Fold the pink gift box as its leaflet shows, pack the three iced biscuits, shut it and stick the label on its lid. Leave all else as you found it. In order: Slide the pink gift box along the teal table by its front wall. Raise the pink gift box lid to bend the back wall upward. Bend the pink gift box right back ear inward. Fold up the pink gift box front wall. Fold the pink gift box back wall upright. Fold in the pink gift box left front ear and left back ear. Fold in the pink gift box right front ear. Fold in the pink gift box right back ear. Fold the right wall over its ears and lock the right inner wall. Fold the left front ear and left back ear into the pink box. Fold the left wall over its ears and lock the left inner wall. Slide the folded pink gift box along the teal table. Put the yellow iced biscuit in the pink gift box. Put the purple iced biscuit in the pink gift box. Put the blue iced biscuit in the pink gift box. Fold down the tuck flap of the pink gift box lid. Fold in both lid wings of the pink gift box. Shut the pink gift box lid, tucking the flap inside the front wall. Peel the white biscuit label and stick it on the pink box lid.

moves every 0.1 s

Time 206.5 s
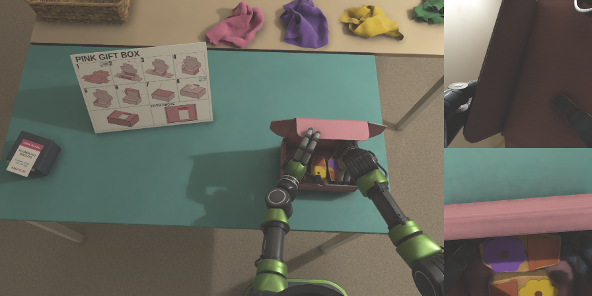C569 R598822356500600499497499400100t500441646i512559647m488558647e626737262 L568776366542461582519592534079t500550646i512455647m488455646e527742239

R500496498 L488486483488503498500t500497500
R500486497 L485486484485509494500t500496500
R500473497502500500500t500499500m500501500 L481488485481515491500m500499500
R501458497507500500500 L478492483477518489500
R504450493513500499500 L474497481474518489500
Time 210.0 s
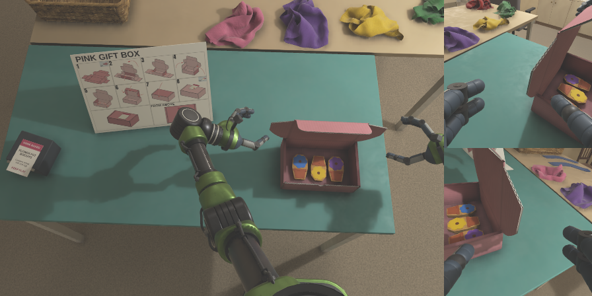C569 R636782367428548549543476587101t500440646i512559647m488559647e654729276 L527779375576546546551503414076t500547646i512454647m488454646e505723289

hold
R500500500 L501498499
hold
R500500499
hold
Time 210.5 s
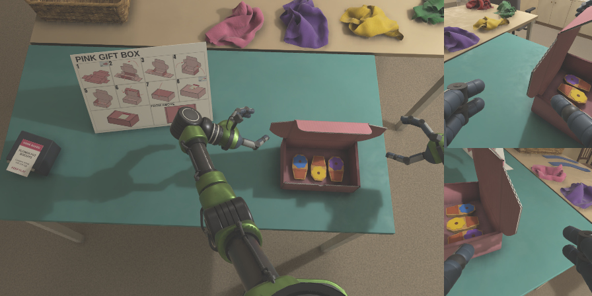C569 R636783367428548549543475587101t500440646i512559647m488559647e654729277 L527779375576546546551503414076t500547646i512454647m488454646e505723289

hold
R502493508489505509500
R504488516480510517500
R504487516481510516500
hold
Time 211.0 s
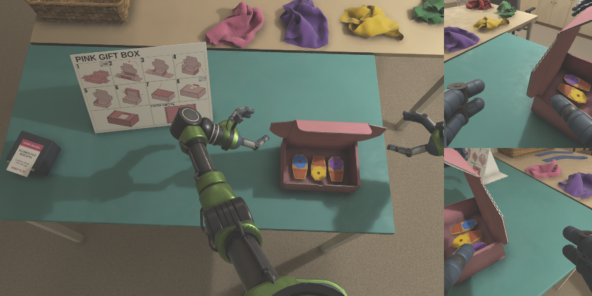C569 R637780372425546547552498585101t500440646i512559647m488559647e657724284 L527779375576546546551502414076t500547646i512454647m488454646e505723289

R500497501497502503500
hold
hold
hold
hold
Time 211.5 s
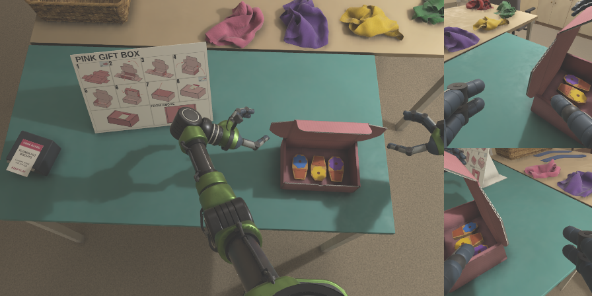C569 R637779372425545547553500585101t500440646i512559647m488559647e658723285 L527779375576546546551503414076t500547646i512454647m488454646e505723289

R491499499500501500500t500507500i500493500m500492500 L511499502499502499500t500492500i500508500m500509500
R482499499500502500500t500510500i500489500m500488500 L521499504498504498500t500488500i500512500m500512500
R474499498500502500500t500510500i500489500m500488500 L528499503t500488500i500512500m500512500
R472499499t500510500i500489500m500488500 L529499500t500488500i500512500m500512500
R473499499t500511500i500489500m500488500 L527499497500501500500t500488500i500512500m500512500
